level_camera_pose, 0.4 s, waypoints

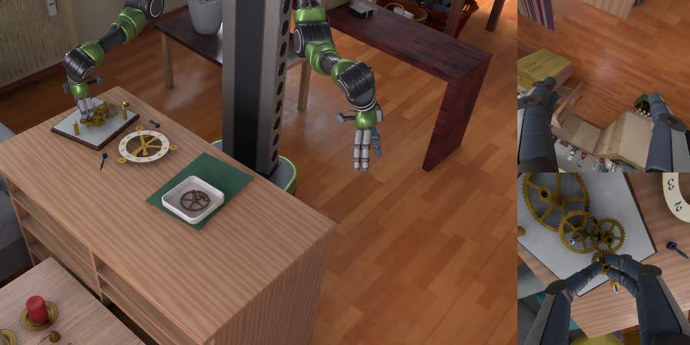R -535 1199 1596, 6 100 -6, 56 -8 -83, 3, tips 0 -10 145, 12 10 146, -12 10 146. L 348 1016 1204, 15 88 -45, 49 33 81, 126, tips 0 75 145, 12 -74 147, -12 -74 147. Base. Camera 2073, 3 67 74, 100 -4 0
R366800649506600494556492417003t500500500i500500500m500500500 L587754551515588455549533581126t500500500i500500500m500500500 B500500500

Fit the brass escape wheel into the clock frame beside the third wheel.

R366802649506600494556492417004t500499500i500501500m500501500 L587754551515588454549533581126 B500501500
